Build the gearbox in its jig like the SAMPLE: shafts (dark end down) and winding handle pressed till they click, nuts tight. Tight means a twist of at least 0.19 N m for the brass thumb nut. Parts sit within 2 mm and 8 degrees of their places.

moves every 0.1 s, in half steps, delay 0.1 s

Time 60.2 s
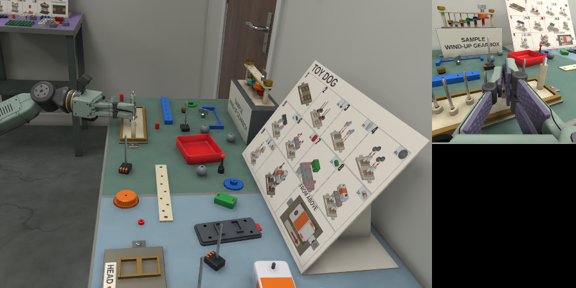C527 R451611502599500483483500401003e315644474

R500506500
R500506500
R500508500
R500510500
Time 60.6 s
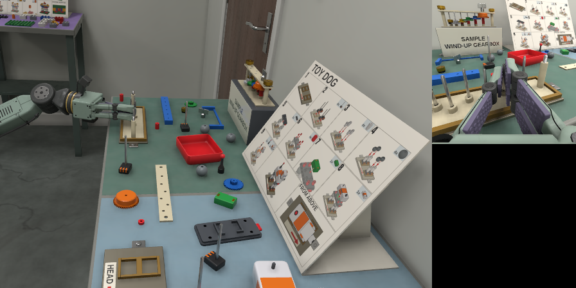C527 R451612502599500483483500401003e315645473

R502514500
R502516500
R502516500
hold
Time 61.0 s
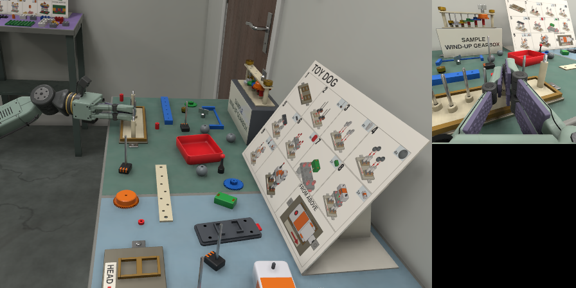C527 R451612502599499484484500401003e316646472

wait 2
R502508500
R502502500500500504510
R502500500500500502506
R500498500
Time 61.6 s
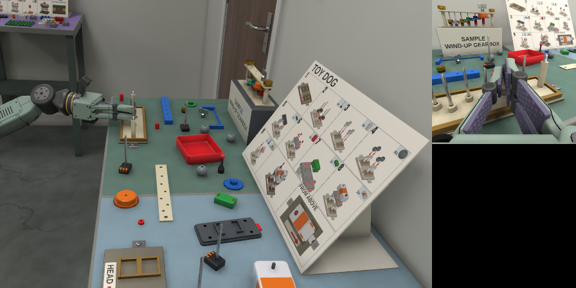C527 R451613502599500484484500401008e315645473

hold
R496500500
R484496503
R468492507
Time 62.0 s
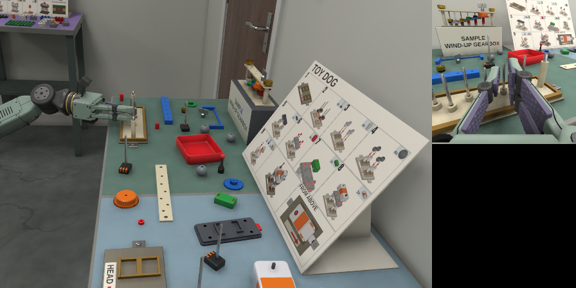C527 R450612502599500484484500401012e314645473

R458490506
R458490506
R464490506
R472492505
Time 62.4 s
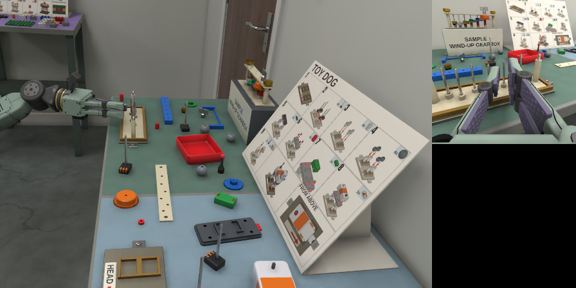C527 R441610503599500484484500401012e309646470

R484496503
hold
hold
hold
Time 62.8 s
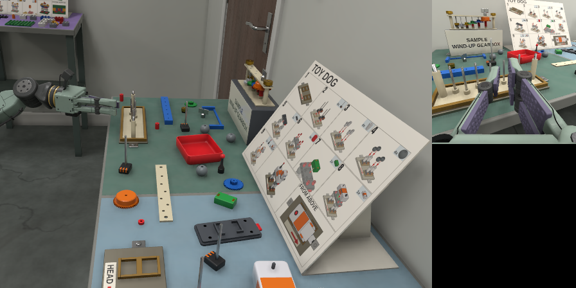C527 R438609504599500484484500401012e308646469

hold
R507484488500500504500
R513468473498500510509
R524456449493500518500
R535452430489498524500
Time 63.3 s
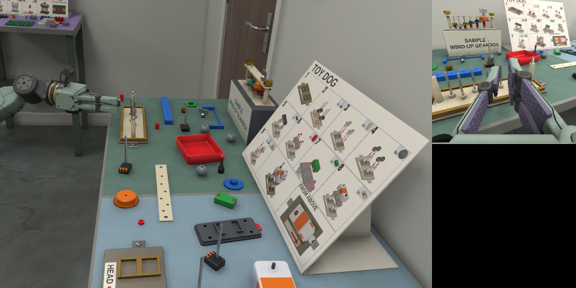C527 R440605500599505484484497401015e306638476

R542454414489498530500
R542456406489498532500
R542462404488496534500
R544466402488494538500
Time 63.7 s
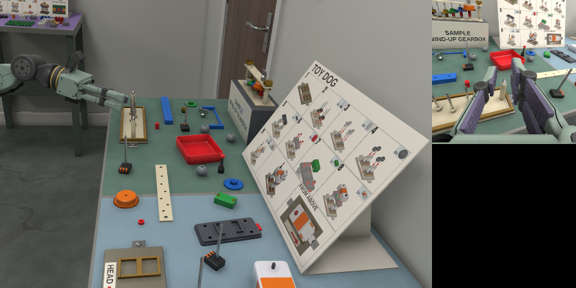C527 R448596484596522484486488402021e306618488

R545472400490492540500
R542482404492492542500
R540490404492492544500
R538496404494492546500
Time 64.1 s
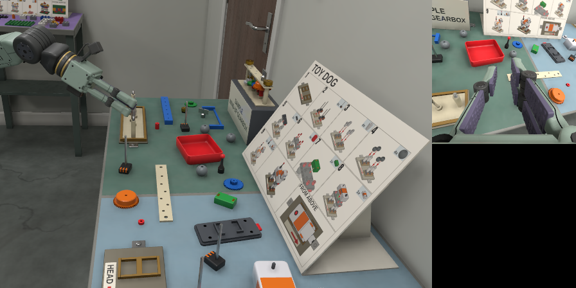C527 R459590460584552486498477403021e331583500

R536504406496490548500
R534508403496488550500
R530514405496486548500
R528518405496484548500
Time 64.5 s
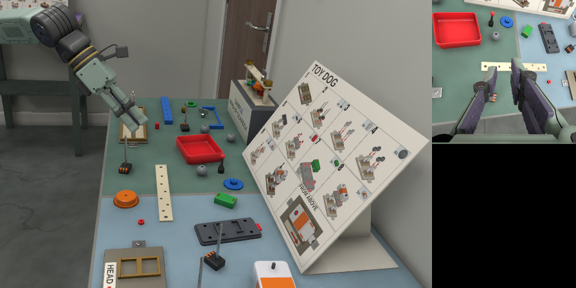C527 R467591439561579490515476404021e361560494

R524522407498480548500
R522522409498476548500e634476422
R520524409498474544500e628498416
R518532409498470544500e614498409
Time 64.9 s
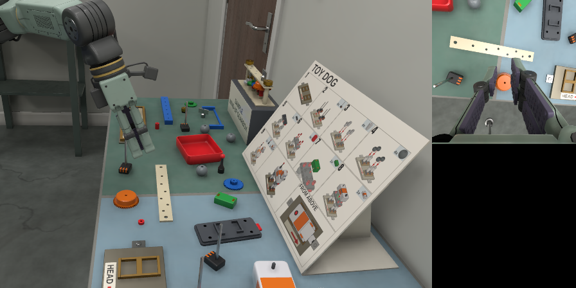C527 R472596419530595495538483409021e389553477

R514540417502470538500
R511546430503474530500
R508554450501480522500
R505552472501488512500
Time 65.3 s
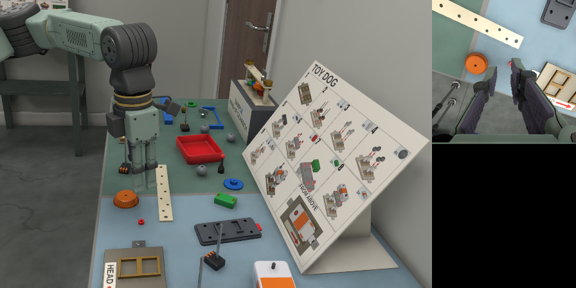C527 R475605402504600499559497419021e406554461

R503542486502494504500
R500528494500498500500
R500516498
hold
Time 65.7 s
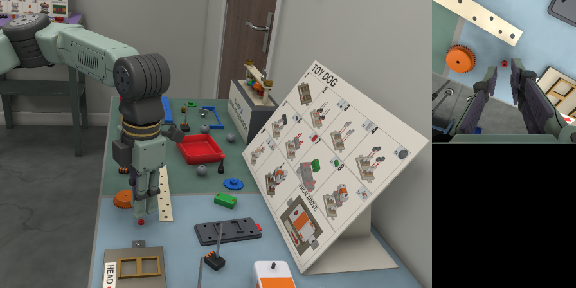C527 R476613399500600500562500422021e408557459

R500500500500500500500
hold
R500502500
R502516502
R502530504500498500500
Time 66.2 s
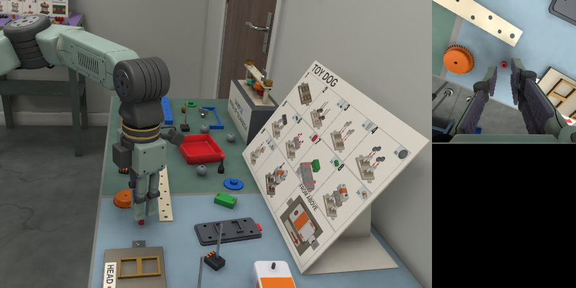C527 R476615399500600500562500422021e409558460

R500530502
R500524500
hold
R500504500500500500479
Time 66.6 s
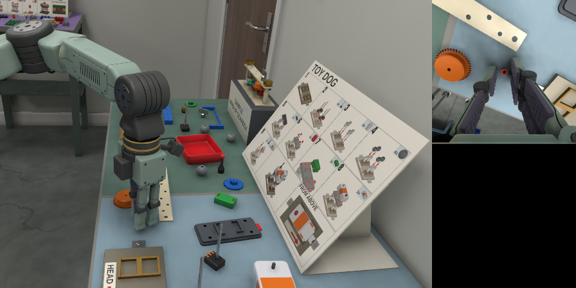C527 R476620399500600500563500422021e409560460

hold
hold
hold
hold
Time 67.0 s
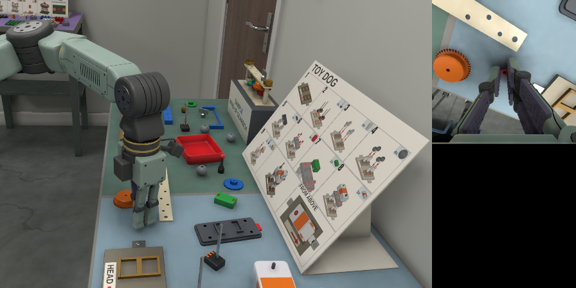C527 R476620399500600500563500422010e409560460

hold
hold
hold
R500498502
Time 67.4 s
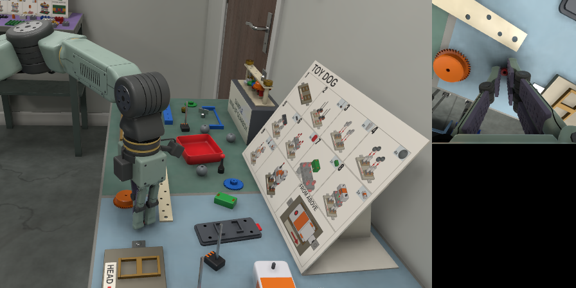C527 R476620399500600500563500422009e409560460

R498482510500496500500
R493464522500492500500
R486448547500484500500
R481438571500476500500
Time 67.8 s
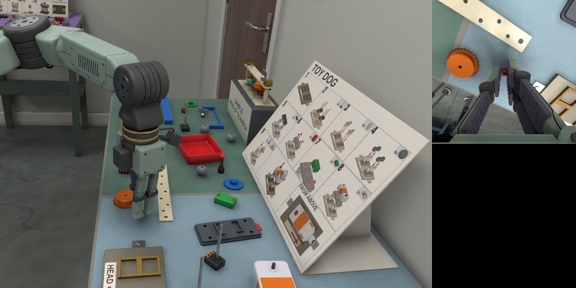C527 R474613405500600500568500427009e405556463

R478432589500472502500
R478434597500472502500
R477442605500472502500
R479450609500474502500
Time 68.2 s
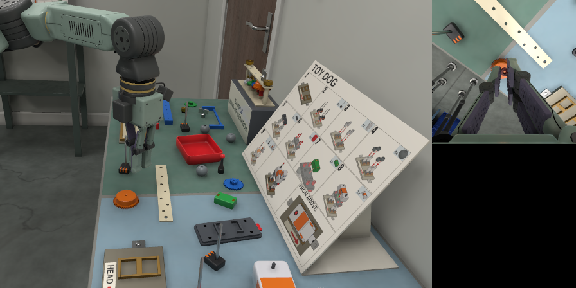C527 R469599426500600500582500443009e393549473

R481460615500478500500e446492538
R483468619500480500500
R482478625502480502500
R482484623502482502500
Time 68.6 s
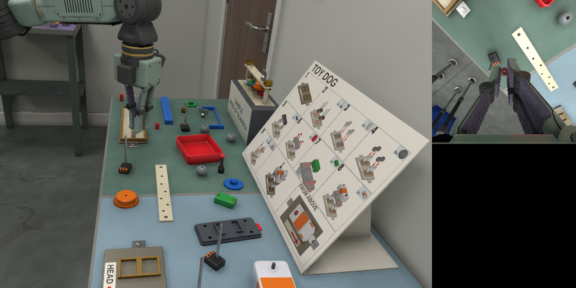C527 R465591452500600499590500457009e381548480

R482490625502482500500
R482494625502482500500
R478500623502482500500
R476504623502480500500
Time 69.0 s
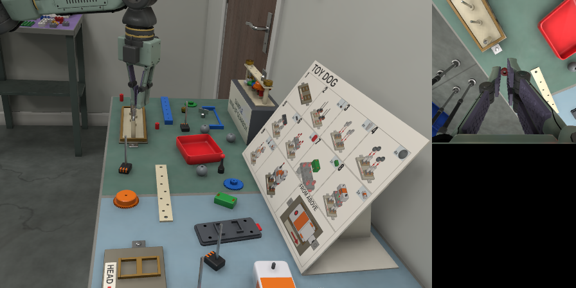C527 R462590475499600500595500467009e375548484

R474508623500480500500
R473510621500478500500
R473516609502480500500
R476522593502482500500
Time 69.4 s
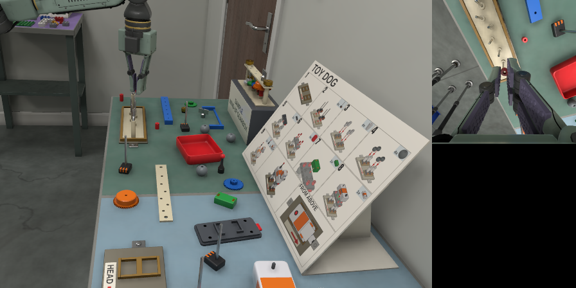C527 R456592502499600499599500483009e370551488

R481532567502486500500
R488536542502490498500
R495532520
R500526504
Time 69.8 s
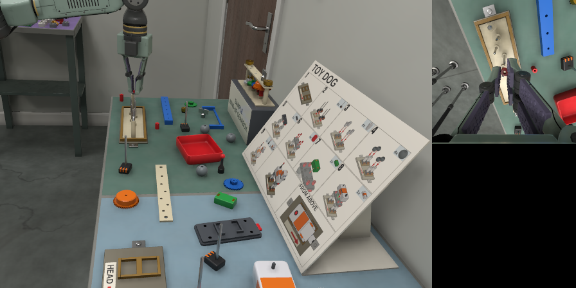C527 R452599515500600500600500492009e366555491

hold
R500504500
hold
hold
R500508500500500502500
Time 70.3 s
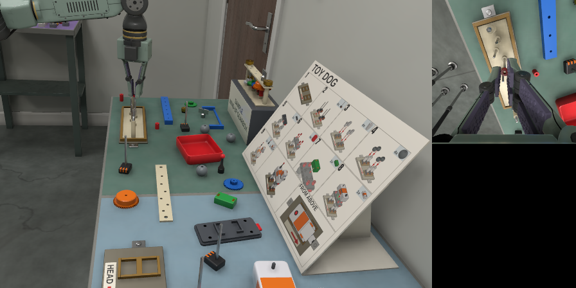C527 R452601515500600500600500492009e366556491

R500516500
R500516500
R500512500
R500510498
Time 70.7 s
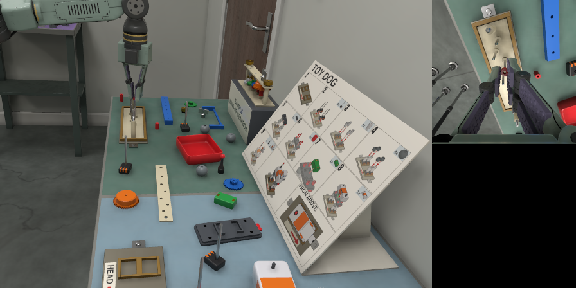C527 R452604515499600500600501492009e366557491

R500512500
R500520500
R500528500
R500530500
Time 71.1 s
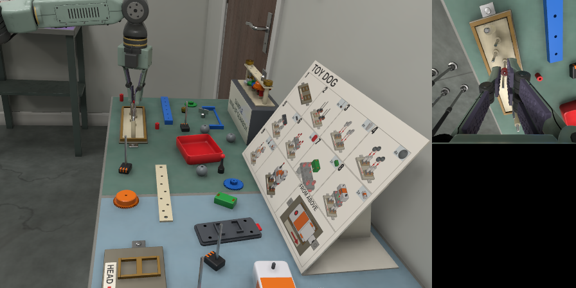C527 R452607515499600500600501492009e366559492

R500528500
R500526500
R500522500
R500518500
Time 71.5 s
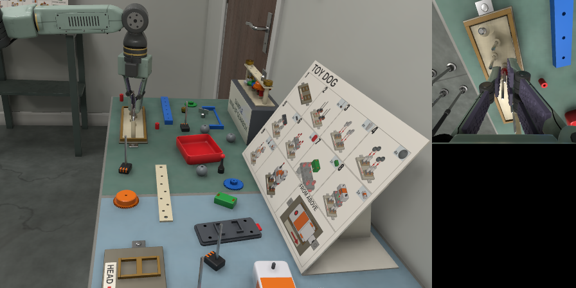C527 R452613515499600500600501492009e365561493

R500514500
R500508500
hold
hold
